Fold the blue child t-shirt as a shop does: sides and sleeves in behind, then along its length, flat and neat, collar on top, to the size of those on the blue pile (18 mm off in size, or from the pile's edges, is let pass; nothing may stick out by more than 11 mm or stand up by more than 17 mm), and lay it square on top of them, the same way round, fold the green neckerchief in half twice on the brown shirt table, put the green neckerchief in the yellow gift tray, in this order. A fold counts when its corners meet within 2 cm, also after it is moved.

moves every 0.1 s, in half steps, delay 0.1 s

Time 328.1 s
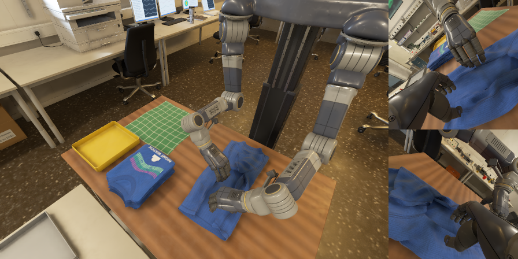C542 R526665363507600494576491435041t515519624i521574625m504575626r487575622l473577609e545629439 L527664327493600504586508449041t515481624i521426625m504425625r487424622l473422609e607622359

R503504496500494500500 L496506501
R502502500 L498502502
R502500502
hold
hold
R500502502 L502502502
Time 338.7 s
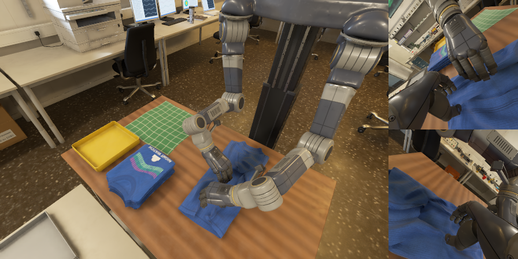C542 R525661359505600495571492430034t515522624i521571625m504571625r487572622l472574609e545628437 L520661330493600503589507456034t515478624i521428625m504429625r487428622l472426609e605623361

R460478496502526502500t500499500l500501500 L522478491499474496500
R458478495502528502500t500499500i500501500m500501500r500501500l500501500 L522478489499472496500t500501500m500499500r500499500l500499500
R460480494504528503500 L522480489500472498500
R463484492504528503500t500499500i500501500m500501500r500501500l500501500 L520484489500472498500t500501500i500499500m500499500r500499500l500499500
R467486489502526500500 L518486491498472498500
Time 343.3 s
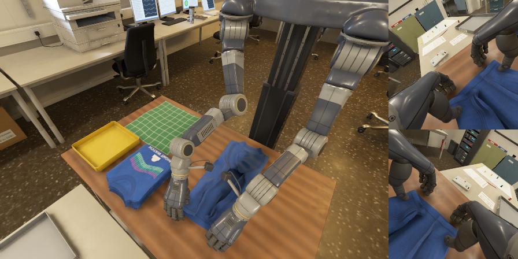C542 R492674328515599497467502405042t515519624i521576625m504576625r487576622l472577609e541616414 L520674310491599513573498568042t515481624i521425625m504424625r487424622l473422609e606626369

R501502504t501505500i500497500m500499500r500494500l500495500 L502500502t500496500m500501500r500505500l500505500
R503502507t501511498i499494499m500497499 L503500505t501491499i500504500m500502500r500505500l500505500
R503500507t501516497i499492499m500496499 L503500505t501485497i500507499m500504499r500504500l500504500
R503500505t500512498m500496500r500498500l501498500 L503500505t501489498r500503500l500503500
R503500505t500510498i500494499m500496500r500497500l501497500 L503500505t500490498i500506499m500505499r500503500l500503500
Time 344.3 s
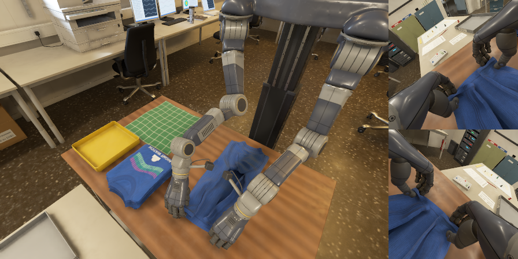C542 R492674330515599497467502405023t515530623i521567625m504570625r487566622l472568609e542617415 L522675311491599513573498568010t516461621i520437624m504434624r487434622l473432609e607627370

R501500506t501510497i500494499m500496499r500498500l500498500 L505500505i500504500m500504500r500503500l500503500
R501498506t500506498i500496499m500496499r500497500l500498500 L503500505t500497500i500503500r500503500l500503500
R503498507t500504499i500496500r500497500l500497500 L503498505t500497500i500503500m500503500r500503500l500502500
R503498507i500496499m500497500 L503498505t500496499i500504499m500503499r500503500l500503500
R503498507t500505499i500496499r500498500l500498500 L505500505t500495499m500503499r500503500l500503500
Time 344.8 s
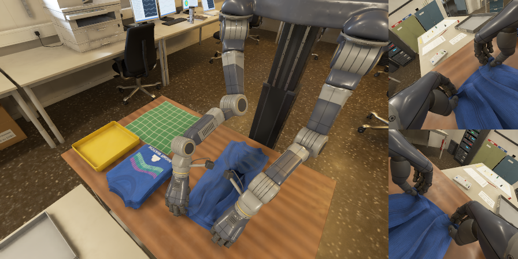C542 R493675331515599497467502405004t516542621i521559624m504564624r487562622l472563609e542618416 L523674312491599513573498568002t516457621i521441624m504439624r487440622l472438609e608627372

Ri500495499m500497500r500498500l500498500 L505500507i500504499m500503500
R503500505t500506498r500498500 Lr500502500
R501500506i500494498m500497499r500498500l500498500 L503500505t500495499i500505499m500503500r500502500l500502500
Rt501507497i500494498r500498500l500498500 Lt500495498i500506499
Lt500494498m500503499r500502500l500502500
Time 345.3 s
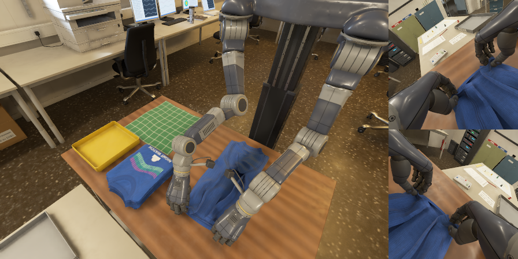C542 R493675332515599497467502405002t516543621i521559624m504562624r487559622l472561609e543619417 L523674313491599513573498568000t516456621i521442624m504441625r487443622l472441609e608627372

R502498502t501507498m500498500 Li499507498m500504499r500502500l500502500
L502498502t500493498
R501498504 Lt500492497
Rt500508497i499493498m500497499r500499500l500499500 L502500502i500508498r500502500l500501500
Lm501503499
Rr500498500 Lm501504499
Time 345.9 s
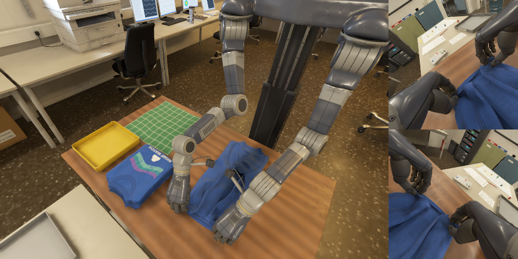C542 R493674333515599497467502405001t516543622i520559625m504560624r487557622l472559609e543619418 L524674313491599513573498568000t516456622i521442625m504443625r487446622l472444609e608627373

R500500502t501508497i500492498 Lt501491497l500501500
hold
Rl501499500 Li500508497r500501499
Rt501509497 Lt500490496i500509497m500504498l500501500
Rm500497499 Lr500501500
Rr500499500l500499500 Li499509497
Rt501510496i499492497
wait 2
R502496502 L502498502
R502494502e505496493 L502494502
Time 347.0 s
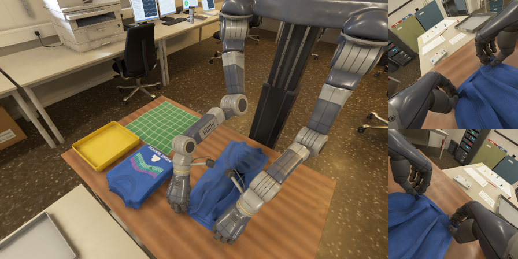C542 R493674333515599497467502405001t516543622i520558625m504559624r487555622l473557609e543619417 L524674313491599513573498568000t517456622i521442625m504443625r487448622l472446609e608628373

R501490504 L501490504
R501486504498500500500 L501486504500500502500m500504499
R503484505 L503482505
R503482505498500500500 L503482505498500502500
R503480505 L503480505r500501500l501501500
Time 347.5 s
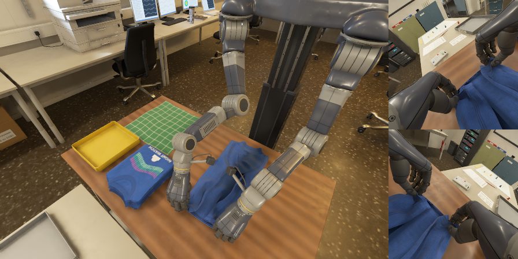C542 R494671333515599496467501405001t516543622i520558625m504559624r487555622l473557609e545619418 L524671313490599512573499568000t517456622i521443625m504445625r487448622l472446609e609628373

R503480507498500502500 L503480507
R505480507 L505478507500500502500
R507478509498500500500 L507478509
R506474511 L506476511500500502500
R508474513498500500500 L508474513500500502500
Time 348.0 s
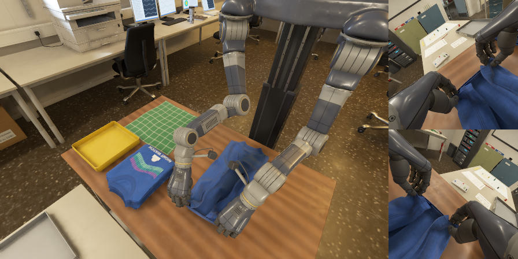C542 R495665335515599494467499406001t516543622i520558625m504559624r487555622l473557609e546620420 L525665315489599512573500568000t517456622i521443625m504445625r487449622l473447609e610629375

R512472516496500499500 L510472514499500504500
R511472518 L512472516
R511472518498500500500i500491497 L514472516500500502500
R511474518496500499500 L513472518498500502500
R513474520 L513474518497500504500
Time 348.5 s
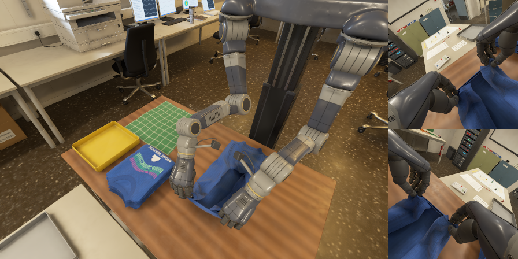C542 R497658339515599491467497406001t516543622i521558625m504559624r487555622l473557609e549622424 L528658319486598511573503568000t517456622i521443625m504445625r487449622l473447609e613630378

R513472518498500500500 L513474520
R515474521498502500500 L515474521500500502500
R517474521496502499500 L515472521
R517472523496500499500 L517472521500500502500
R517472523496500499500e510504516 L517472523497500504500
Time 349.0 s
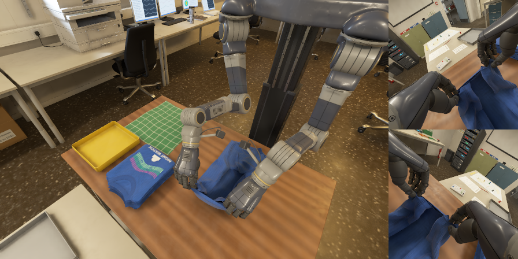C542 R501651344515598489466494406000t516543622i521558625m504559624r487555622l473557609e550624428 L531651324484598510573505568000t517456622i521443625m504445625r487449622l473447609e615631382

R516472525 L516472525
R518474525498500500500 L516474525500500502500
R518476525496502501500 L518476525499500504500
R518478525 L518478525
R518480527498500500500 L518480525498498502500
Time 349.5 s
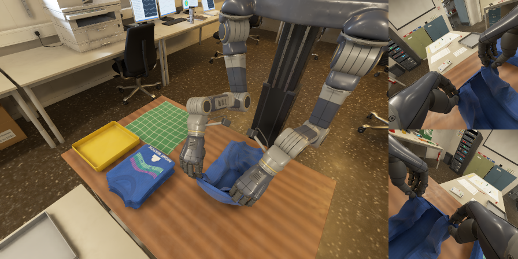C542 R506644351514598485465491407000t516543622i521558625m504559624r487555622l473557609e552627437 L536644330481598508572509568000t517456622i521443625m504445625r487449622l473447609e619631388

R518482527498500500500 L518482525498498502500
R518484527496500499500 L520484527497500504500
R520486527496502499500 L520486529
R524488530496502499500 L522486530499500504500
R525488532496500501500 L523486532499500504500
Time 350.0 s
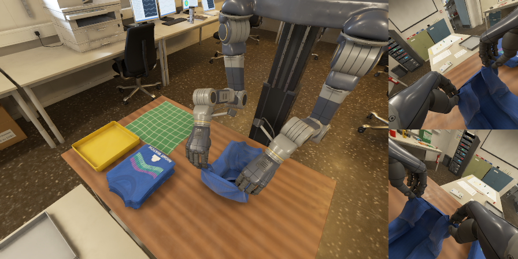C542 R511640358514597482464488407000t516543622i521558625m504559624r487555622l473557609e550630448 L541640338478597506572512569000t517456622i521443625m504445625r487449622l473447609e624632395

R525488534496500501500 L525488532497500504500
R525488534496500499500 L525490534
R523490532496500499500 L523490532498498502500
R522492530 L522490530499498504500
R520492527498502500500 L520492527499500504500
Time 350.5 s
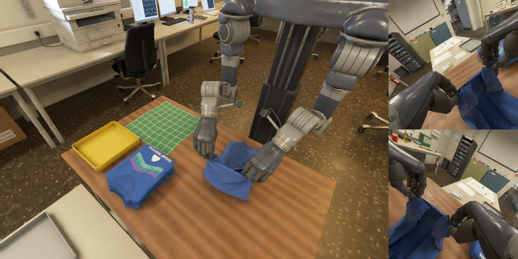C542 R517637366513597478464484408000t516543622i521558625m504559624r487555622l473557609e541631464 L548637346475597504570516569000t517456622i521443625m504445625r487449622l473447609e631630405

R519494523498502500500 L519494521
R514496516498500500500 L514496516
R509496509 L509498509
L503498505
hold
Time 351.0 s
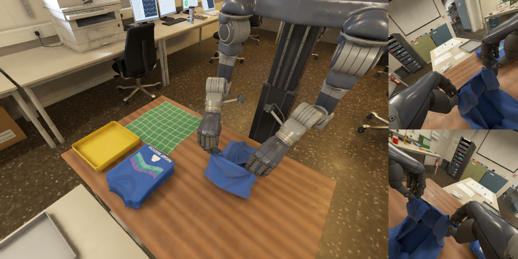C542 R520636370513596477463483408000t516543622i521558625m504559624r487555622l473557609e536631471 L550636350474596504570516569000t517456622i521443625m504445625r487449622l473447609e634629410

R502500502
L502500502
hold
L502500502498500502500
R500498500 L500498500
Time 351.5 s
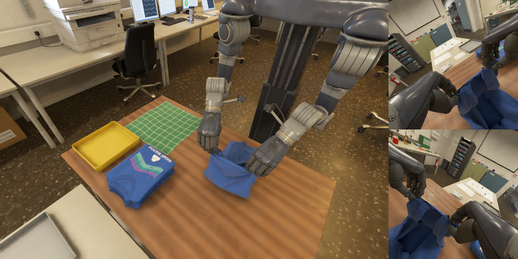C542 R520636370514596477463483408000t516543622i521558625m504559624r487555622l473557609e536631472 L550636350474596503570517569000t517456622i521443625m504445625r487449622l473447609e634629410

R498498500 B499500500
R498500498 L498500498 B498500500
R498500498 L498500498 B497500500
R496498497498500502500 L496498497 B497500500
R494498497 L497498495 B496500500
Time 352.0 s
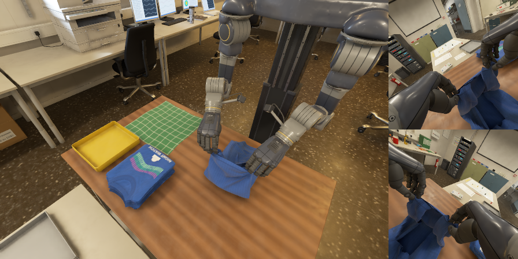C542 R520636370513596477464483408000t516543622i521558625m504559624r487555622l473557609e538631471 L550636350473596503570517569000t517456622i521443625m504445625r487449622l473447609e634629410

R495500495 L495500493 B495500500
R495500493 L493500493 B494500500
R493498493 L493498493 B494501500
R491498491 L493498493 B493501500
R492500489 L493500491 B493500500
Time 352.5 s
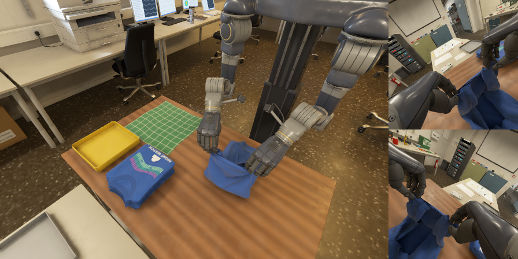C542 R520636370513596476464482409000t516543622i521558625m504559624r487555622l473557609e543631469 L550636349473596503570517569000t517456622i521443625m504445625r487449622l473447609e634630409

R491498491 L492500489 B492500500
R489498490 L488498488 B492500500
R488500488 L488498488 B491500500
R488498488 L490498488 B490500500
R488498488e526498462 L488498488 B489501500
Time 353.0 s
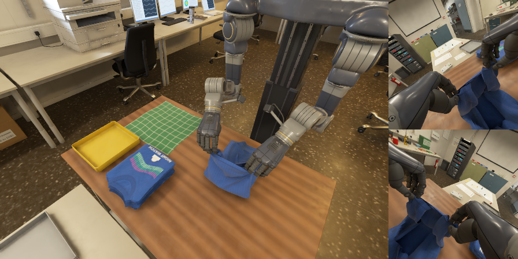C542 R520636370513596476464483408000t516543622i521558625m504559624r487555622l473557609e551631466 L550636349474596503570517569000t517456622i521443625m504445625r487449622l473447609e634631408

R488498486e527496460 L488498486 B489501500
R488500484 L486498484 B489500501
R484500483 L485500481 B488500501
R482500483 L482500483 B487500500
R484498483 L484498483 B487501500
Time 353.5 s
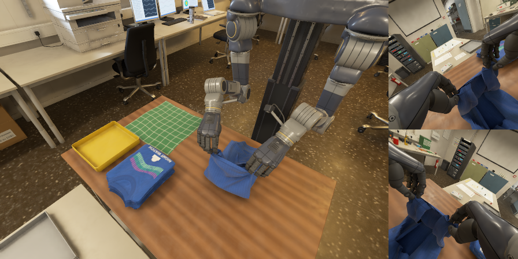C542 R520636370513596476464483408000t516543622i521558625m504559624r487555622l473557609e560630460 L550636349474596503570517569000t517456622i521443625m504445625r487449622l473447609e634632407

R484498483 L484498483 B487501500
R483498481 L483500481 B486500500
R483498479500502500500 L481498481 B485500500
R481498481 L481498481 B485501500
R481498481 L481498481 B485501500
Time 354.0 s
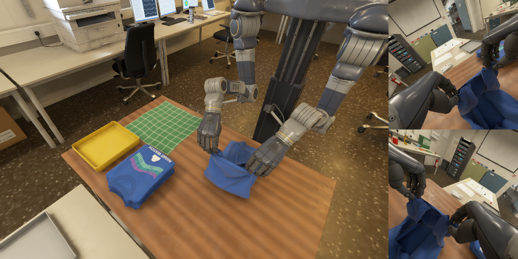C542 R520636370513596477463483409000t516543622i521558625m504559624r487555622l473557609e568627456 L550636349474596503570517569000t517456622i521443625m504445625r487449622l473447609e635631407

R481498479 L481498479 B485500500
R479500478 L481498479 B484500500
R479500480e500484460 L479498478 B484501500
R479498478 L479498478 B484501500
R481496477 L479498476e487492468 B484500500
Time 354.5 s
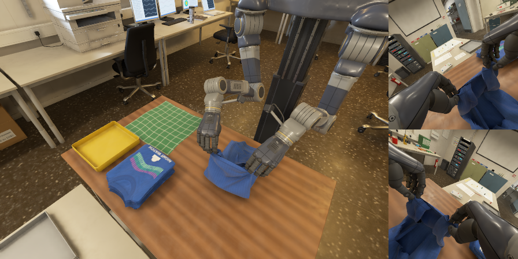C542 R520636370513596476463483409000t516543622i521558625m504559624r487555622l473557609e573624452 L550636349474596503570517569000t517456622i521443625m504445625r487449622l473447609e636631406

R477498476 L479498476 B483500500
R477498478 L479498476 B483501501
R479498478 L477498478 B483501501
R479498476 L477498476 B483500500
R477498476 L477500476 B482500500
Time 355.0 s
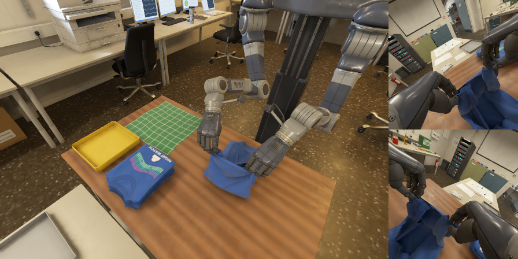C542 R520636370513596477463483409000t516543622i521558625m504559624r487555622l473557609e577619451 L550636349473596503570517569000t517456622i521443625m504445625r487449622l473447609e638628406

R477500478 L477498478 B482501500
R477498478 L479496478 B483501500
R477498476 L479498476 B483500500
R477498476 L478500474 B483500500
R477498476 L477498476 B482501500
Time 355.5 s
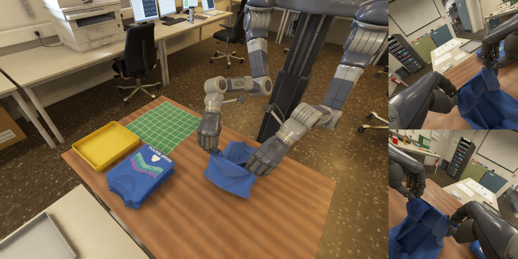C542 R520636370513596477463483409000t516543622i521558625m504559624r487555622l473557609e578615451 L550636349474596503570517569000t517456622i521443625m504445625r487449622l473447609e639625406

R477498478 L477496478 B483501500
R479498478e484478473 L479498478 B483501500
R479498476 L479498476 B483500500
R477498476 L477498476 B483500500
R477498478 L477498478 B483500501
